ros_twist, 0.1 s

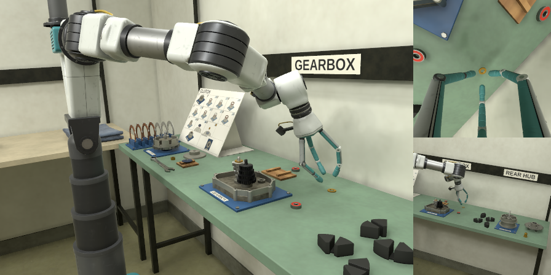R 628 -414 57, 35 -12 -93, 94 7 34, 37, tips 0 -25 200, 22 13 199, -21 13 200. Base. Camera -119 -1145 416, 43 88 -22, 89 -45 -6

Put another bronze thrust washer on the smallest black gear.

twist: {linear: {x: 0.044, y: -0.018, z: -0.051}, angular: {x: 0.20, y: 0.64, z: 0.00}}
gripper: {position: 0.037}
thumb: {thumb_x: 0.000, thumb_y: 0.000, thumb_z: 0.000}
index: {index_x: 0.000, index_y: 0.000, index_z: 0.000}
middle: {middle_x: 0.000, middle_y: 0.000, middle_z: 0.000}
cmd_vel: {linear: {x: 0.000, y: 0.000}, angular: {z: 0.00}}
